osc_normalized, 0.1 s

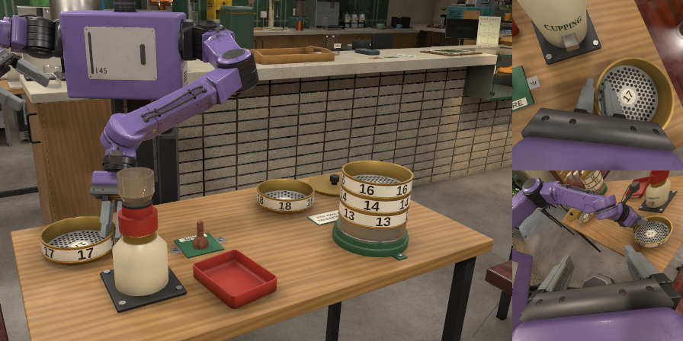R 487 -112 281, 2 85 -52, 92 -22 -33, 94. L 681 99 38, 60 -1 -80, -2 -100 -1, 18. Base. Camera 1564 365 491, -94 2 -34, 1 100 2

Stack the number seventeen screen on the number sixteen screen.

[0.000, 0.000, 0.000, 0.000, 0.000, 0.000, -1.00, 0.000, 0.000, 0.000, 0.000, 0.000, 0.000, 0.99, 0.000, 0.000, 0.000]
